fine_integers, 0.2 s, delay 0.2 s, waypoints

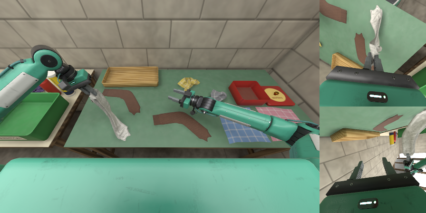R 574 -79 167, 52 84 -15, -85 52 -1, 59. L 494 342 257, 7 -24 -97, -28 93 -25, 8. Base. Head 0 54. Camera 127 1 661, 58 0 -81, 0 -100 0
57391,-7935,16729,-8786,15512,7403,5860,49367,34155,25658,-4485,30447,-3926,784,0,0,0,22,9485

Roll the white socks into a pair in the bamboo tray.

57401,-7973,16677,-8711,15568,7471,5860,49376,30155,30658,-5514,29921,-4724,476,-8,54,4,30,9484
